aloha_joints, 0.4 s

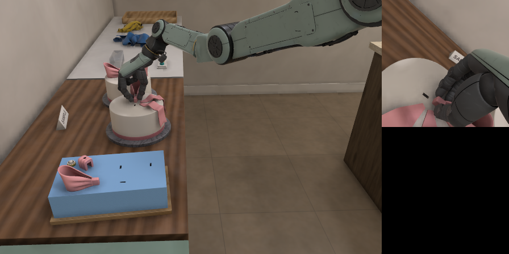R joints 20 58 31 33 -71 -67, 829 -153 997, 2 -3 -100, 76 65 0, 12, tips 20 39 149, 31 69 150, 8 70 150, -13 51 67. Torso joints 735. Base. Camera 14 631 1523, 50 -70 -51, -82 -58 -1
[0.348, 1.017, 0.543, 0.571, -1.237, -1.174, 0.10, 0.020, 0.039, 0.149, 0.031, 0.069, 0.150, 0.008, 0.070, 0.150, -0.013, 0.051, 0.067, 0.735, 0.000, 0.000, 0.000]

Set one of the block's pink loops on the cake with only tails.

[0.347, 1.002, 0.616, 0.560, -1.286, -1.140, 0.21, 0.020, 0.031, 0.149, 0.031, 0.077, 0.150, 0.008, 0.078, 0.150, -0.013, 0.050, 0.071, 0.735, 0.000, 0.000, 0.000]
